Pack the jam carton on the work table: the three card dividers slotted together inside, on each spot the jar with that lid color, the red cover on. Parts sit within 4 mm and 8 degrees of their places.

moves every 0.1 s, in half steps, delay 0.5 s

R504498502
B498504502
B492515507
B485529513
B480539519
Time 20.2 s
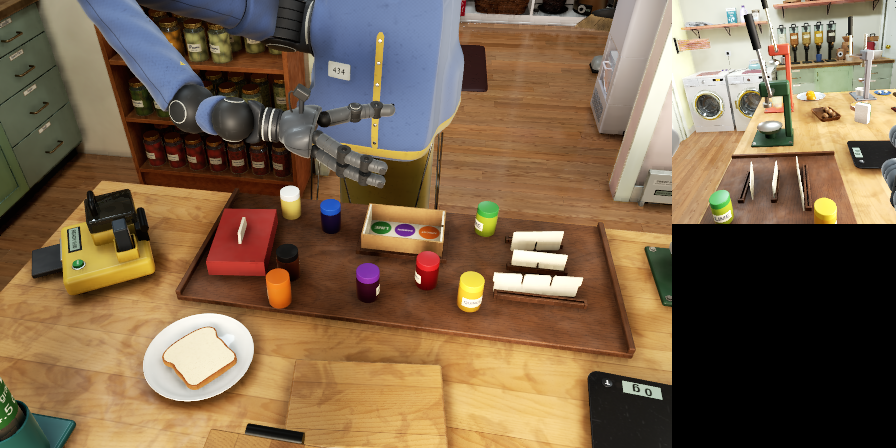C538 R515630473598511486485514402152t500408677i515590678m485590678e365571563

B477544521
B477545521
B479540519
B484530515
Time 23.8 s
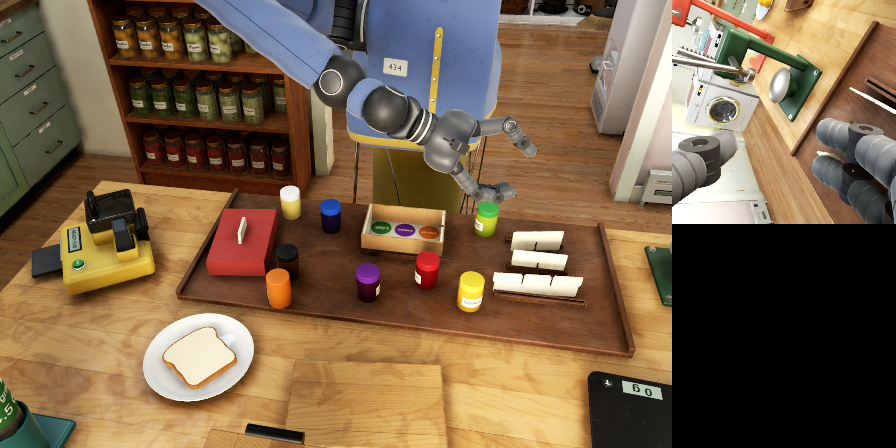C538 R576647471586550496450583475054t500457677i515533678m485533678e422564546

R514516491526522511500t500500502i500505502m500505502e527494487
R514518494526522511500t500499501e530492486
R514516494526522511500
R514516494526524511500
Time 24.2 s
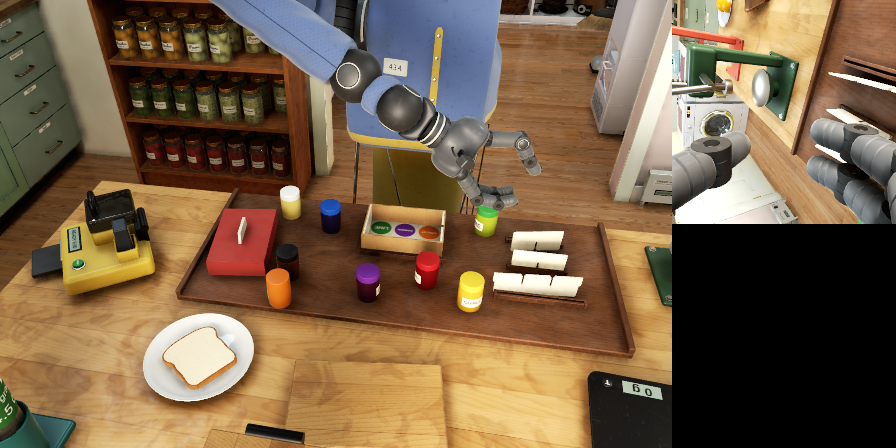C538 R578651469582558496442582498039t500465676i515527677m485527677e426563544

R515516492525524513500
R515516492525524513500
R514518494525524513500
R513518493523526512500
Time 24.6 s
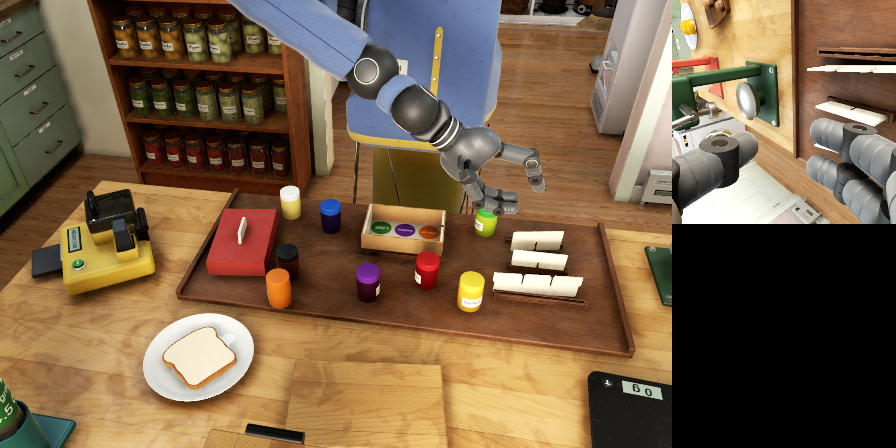C538 R580656467575566496438573528040t500468676i515530678m485530678e434561540

R515518492523526512500
R515518492523526512500
R515520492520526513500e539498486
R514520494520528513500e541498485
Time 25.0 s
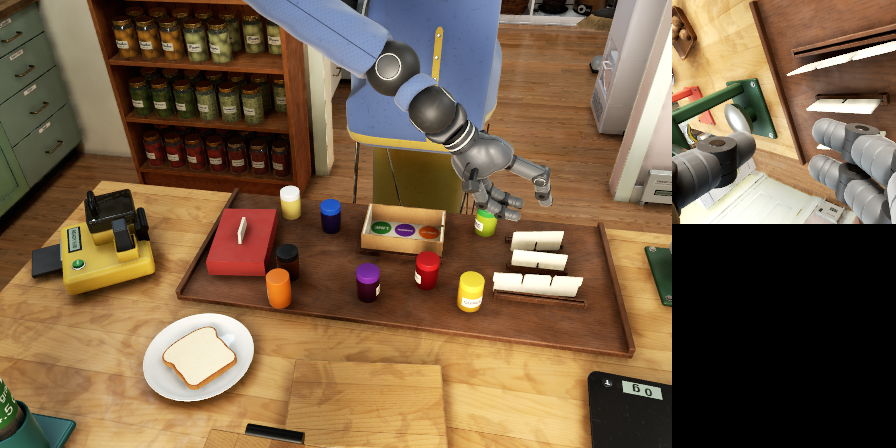C538 R583660465568573496439560553041t500467676i515531678m485531678e440561537

R514518494519528512500
R513520493519528512500
R514522491519530512500
R515520492519530512500
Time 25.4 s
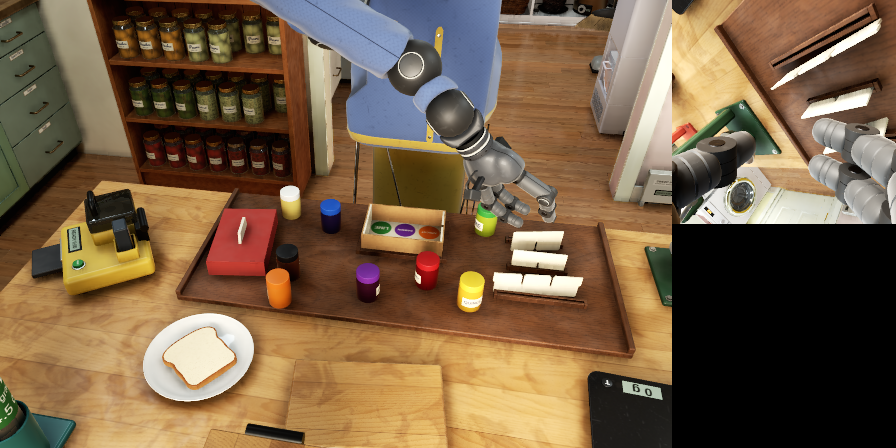C538 R585665463561579496448543574041t500467676i515531678m485531678e448561533

R515520492516530513500
R514524494516530513500
R514524494516530513500e547508483
R514526494516530513500e547508483
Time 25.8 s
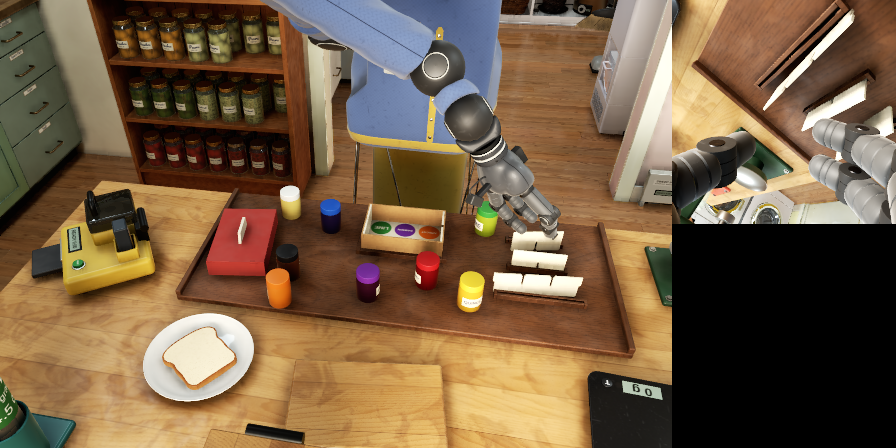C538 R587670461554584496461529587041t500467676i515531678m485531678e454561531

R515528492514532512500e546514481
R514534491512532511500
R513536493510528512500
R509532496507520508500
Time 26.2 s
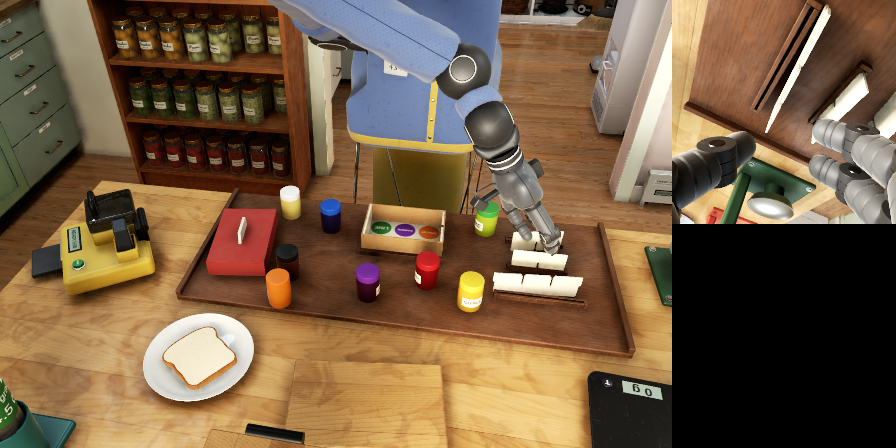C538 R590675459546589496481514597041t500467676i515531678m485531678e462563527

R507524499504510505500
R502512501
hold
hold
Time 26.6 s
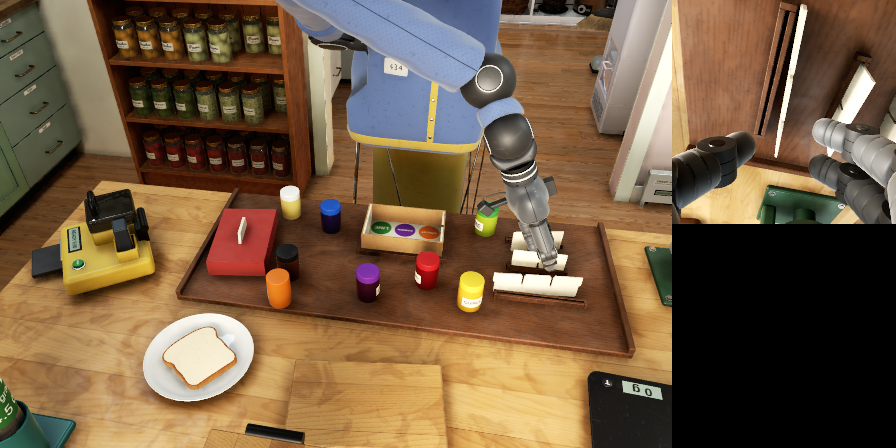C538 R592682457537593496504503600041t500467676i515531678m485531678e472565524

hold
hold
hold
R504498502
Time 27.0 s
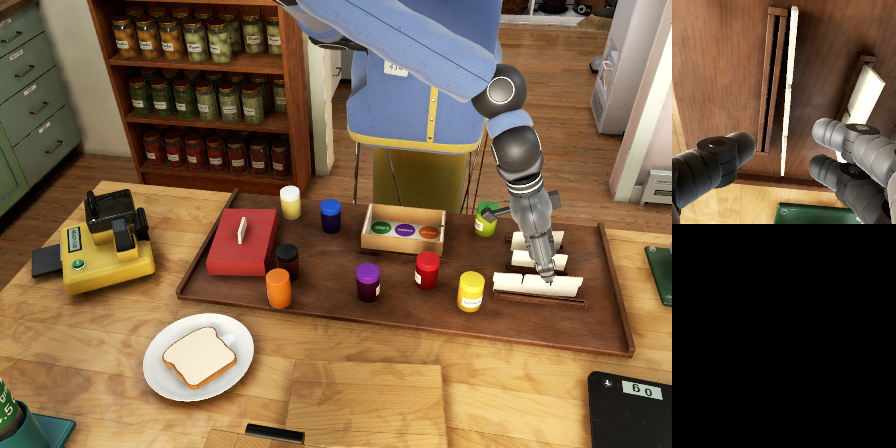C538 R593687456534594496511500599041t500467676i515531678m485531678e476568521

R505498503
hold
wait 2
R499506502t500508500i500491500m500491500
R494516504499500502500t500512500i500487500m500487500
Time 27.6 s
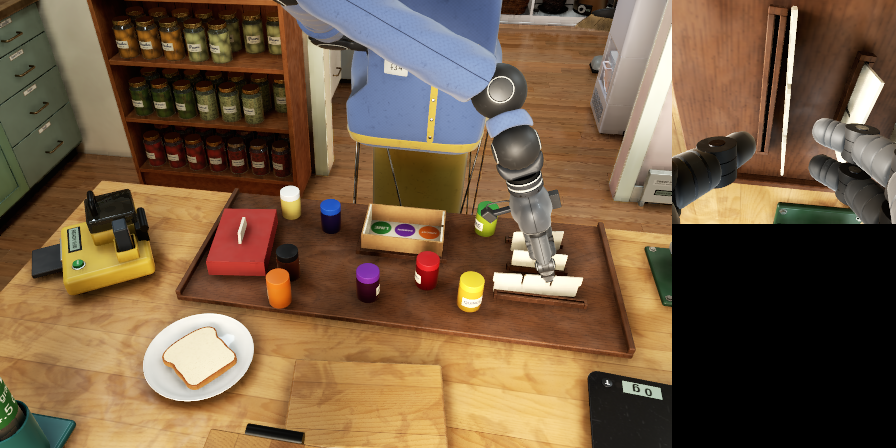C538 R593687457534594496511500599041t500467676i515531678m485531678e476568521

R493524505t500512500i500487499m500487499
R495526504t500512500i500489499m500489499
R498526504t500505500i500494500m500494500
R501526503t500505500i500496500m500496500e505516491
R504524502t500502499e506514492
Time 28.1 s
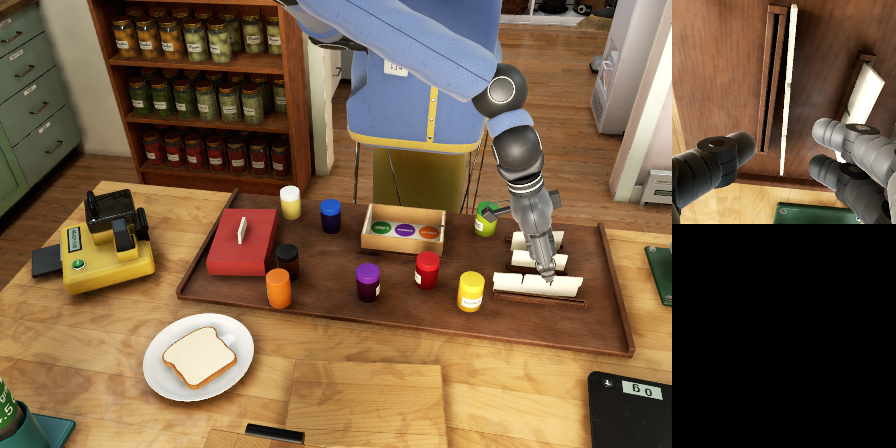C538 R593688457534594496511500599039t500468676i515530678m485530678e476568521

R504518502t500507498i500495498m500495498
R501510503t500502499i500498499m500498499
Rt500506498i500495498m500495498
Rt500498501i500502501m500502501
